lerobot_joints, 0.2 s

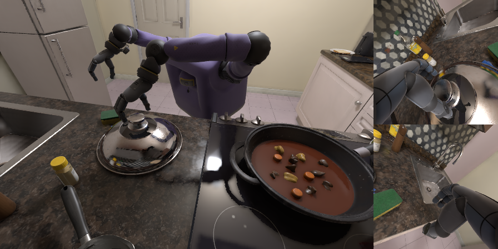R joints 122 15 -88 83 -115 86 -107, 644 -44 133, 13 -2 -99, 99 -9 13, 52, tips 17 6 105, 26 74 107, 7 74 107. L joints -32 138 52 92 94 -60 52, 635 284 115, 0 0 -100, -100 -9 0, 76, tips 17 6 105, 26 -86 106, 7 -86 106. Torso joints 213. Camera 783 766 430, -48 -63 -61, -80 60 1
{"right_j1.pos": 121.9, "right_j2.pos": 14.8, "right_j3.pos": -87.6, "right_j4.pos": 82.8, "right_j5.pos": -115.1, "right_j6.pos": 86.5, "right_j7.pos": -107.5, "right_grip.pos": 63, "right_thumb_x.pos": 16.8, "right_thumb_y.pos": 6.4, "right_thumb_z.pos": 105.5, "right_index_x.pos": 26.3, "right_index_y.pos": 74.1, "right_index_z.pos": 106.9, "right_middle_x.pos": 7.2, "right_middle_y.pos": 74.1, "right_middle_z.pos": 106.9, "left_j1.pos": -31.8, "left_j2.pos": 137.8, "left_j3.pos": 51.6, "left_j4.pos": 92.3, "left_j5.pos": 93.8, "left_j6.pos": -59.9, "left_j7.pos": 51.7, "left_grip.pos": 92, "left_thumb_x.pos": 16.9, "left_thumb_y.pos": 5.6, "left_thumb_z.pos": 105.5, "left_index_x.pos": 26.3, "left_index_y.pos": -86.3, "left_index_z.pos": 106.2, "left_middle_x.pos": 7.2, "left_middle_y.pos": -86.3, "left_middle_z.pos": 106.2, "t1.pos": 213.1}

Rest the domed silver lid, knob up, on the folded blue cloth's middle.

{"right_j1.pos": 121.9, "right_j2.pos": 14.8, "right_j3.pos": -87.6, "right_j4.pos": 82.8, "right_j5.pos": -115.1, "right_j6.pos": 86.5, "right_j7.pos": -107.5, "right_grip.pos": 63, "right_thumb_x.pos": 16.9, "right_thumb_y.pos": 5.9, "right_thumb_z.pos": 105.4, "right_index_x.pos": 26.3, "right_index_y.pos": 74.4, "right_index_z.pos": 106.8, "right_middle_x.pos": 7.2, "right_middle_y.pos": 74.4, "right_middle_z.pos": 107.0, "left_j1.pos": -26.2, "left_j2.pos": 136.5, "left_j3.pos": 52.8, "left_j4.pos": 92.8, "left_j5.pos": 97.7, "left_j6.pos": -65.0, "left_j7.pos": 48.8, "left_grip.pos": 93, "left_thumb_x.pos": 16.8, "left_thumb_y.pos": 6.0, "left_thumb_z.pos": 105.5, "left_index_x.pos": 26.3, "left_index_y.pos": -86.1, "left_index_z.pos": 106.1, "left_middle_x.pos": 7.2, "left_middle_y.pos": -86.6, "left_middle_z.pos": 106.3, "t1.pos": 213.1}
